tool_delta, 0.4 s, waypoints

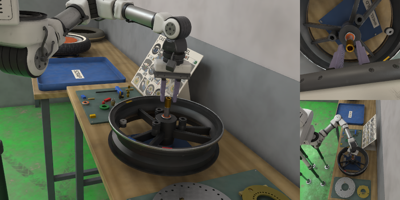R 90 358 853, -1 100 0, -100 0 -7, 29. Base. Camera 541, 3 40 92, 100 -8 0

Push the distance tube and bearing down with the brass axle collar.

R500500479
